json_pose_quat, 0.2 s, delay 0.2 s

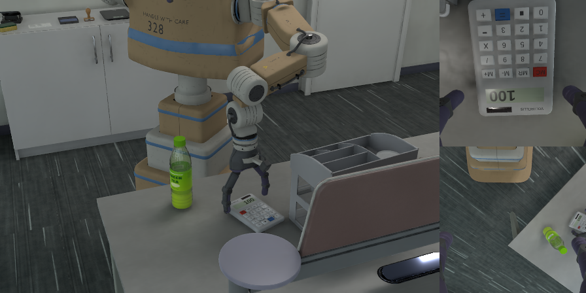R 286 46 473, 0 6 -100, 2 100 6, 126, tips 0 -74 146, 0 74 147. L 423 420 32, 2 6 -100, 93 -38 0, 108, tips 0 63 146, 0 -62 147. Camera 1449 920 785, -77 -43 -47, -49 87 0
{"right": {"position": [0.286, 0.046, 0.473], "rotation": [0.001, -0.012, -0.999, -0.031], "gripper": 0.126, "thumb": [0.000, -0.074, 0.146], "index": [0.000, 0.074, 0.147]}, "left": {"position": [0.423, 0.420, 0.032], "rotation": [0.018, -0.830, -0.558, -0.024], "gripper": 0.108, "thumb": [0.000, 0.063, 0.146], "index": [0.000, -0.062, 0.147]}}

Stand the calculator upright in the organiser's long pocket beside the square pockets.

{"left": {"position": [0.422, 0.419, 0.022], "gripper": 0.080, "thumb": [0.000, 0.054, 0.148], "index": [0.000, -0.048, 0.148]}}
